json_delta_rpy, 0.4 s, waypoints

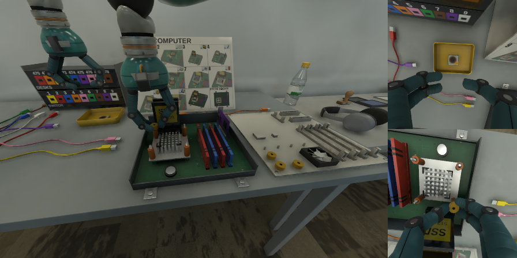R 485 44 71, 1 0 -100, -16 99 0, 9, tips 0 -13 145, 12 13 146, -12 14 146. L 647 263 125, 9 1 -100, 6 -100 -1, 33, tips 0 26 130, 12 -24 131, -12 -25 131. Base. Head -8 33. Camera 196 -13 235, 83 -12 -54, -14 -99 0

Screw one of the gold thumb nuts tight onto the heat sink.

{"right": {"position": {"x": -1.7, "y": 2.3, "z": 0.0}, "rotation": {"roll": 0.3, "pitch": 0.2, "yaw": -52.7}, "grip": 0.00, "thumb": {"thumb_x": 0.0, "thumb_y": 11.6, "thumb_z": -5.2}, "index": {"index_x": 0.0, "index_y": -9.2, "index_z": -3.7}, "middle": {"middle_x": 0.0, "middle_y": -8.5, "middle_z": -3.5}}, "left": {"position": {"x": 0.0, "y": -0.3, "z": 0.6}, "rotation": {"roll": 0.1, "pitch": 1.0, "yaw": 0.2}, "thumb": {"thumb_x": 0.0, "thumb_y": 0.3, "thumb_z": 0.0}, "index": {"index_x": 0.0, "index_y": 0.4, "index_z": 0.1}, "middle": {"middle_x": 0.0, "middle_y": 0.4, "middle_z": -0.1}}, "base": {"forward": 0.0, "left": -0.2, "turn_left": 0.0}, "head": {"pan": 0.5, "tilt": -0.4}}
